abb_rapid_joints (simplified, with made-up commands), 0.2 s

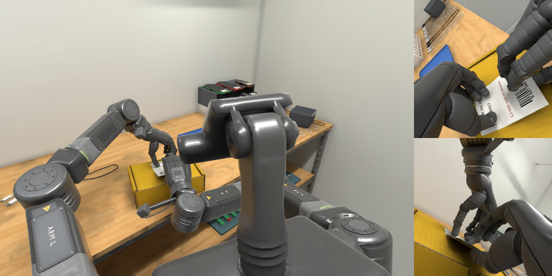R joints 85 12 -82 119 -22 -111 75, 555 5 922, 81 -12 -57, 57 -6 82, 19, tips 16 29 124, 23 62 125, 6 62 125, -10 40 66, -21 39 59. L joints 112 15 -83 57 117 -74 -44, 630 4 905, 0 0 -100, -9 100 0, 26, tips 17 -26 125, 21 -68 125, 4 -67 125, -12 -68 122, -27 -70 109. Torso joints 131. Base. Camera -82 164 1384, 80 -36 -47, -40 -92 3
T_ROB_R: MoveAbsJ [85.2,12.1,-82.0,119.5,-22.3,-110.9,74.6], v10, fine, tool0;
T_ROB_R: g_MoveTo 18.6;
T_ROB_R: Set_thumb [16.0,28.6,124.4];
T_ROB_R: Set_index [23.5,62.2,125.2];
T_ROB_R: Set_middle [6.4,62.2,125.3];
T_ROB_R: Set_ring [-10.0,39.9,66.0];
T_ROB_R: Set_little [-21.3,38.7,59.3];
T_ROB_L: MoveAbsJ [112.3,15.5,-83.2,56.5,116.9,-74.4,-44.2], v10, fine, tool0;
T_ROB_L: g_MoveTo 26.2;
T_ROB_L: Set_thumb [16.8,-26.1,124.6];
T_ROB_L: Set_index [20.7,-67.6,125.4];
T_ROB_L: Set_middle [4.1,-67.2,125.1];
T_ROB_L: Set_ring [-12.1,-68.3,121.9];
T_ROB_L: Set_little [-27.2,-69.8,109.3];
Set_torso [130.7];
Set_base [0.0,0.0,0.0];

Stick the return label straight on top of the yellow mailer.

T_ROB_R: MoveAbsJ [84.9,11.4,-82.3,121.4,-23.0,-113.2,73.6], v60, fine, tool0;
T_ROB_R: g_MoveTo 18.9;
T_ROB_R: Set_thumb [14.5,29.0,123.9];
T_ROB_R: Set_index [23.4,61.4,125.1];
T_ROB_R: Set_middle [6.4,61.8,125.4];
T_ROB_R: Set_ring [-10.1,39.9,66.0];
T_ROB_R: Set_little [-21.0,38.6,59.2];
T_ROB_L: MoveAbsJ [111.9,15.6,-83.3,56.6,116.8,-74.2,-44.5], v20, fine, tool0;
T_ROB_L: g_MoveTo 27.3;
T_ROB_L: Set_thumb [14.7,-25.3,124.6];
T_ROB_L: Set_index [20.7,-67.0,124.9];
T_ROB_L: Set_middle [4.0,-68.0,126.0];
T_ROB_L: Set_ring [-12.1,-67.9,122.0];
T_ROB_L: Set_little [-27.3,-69.6,109.3];
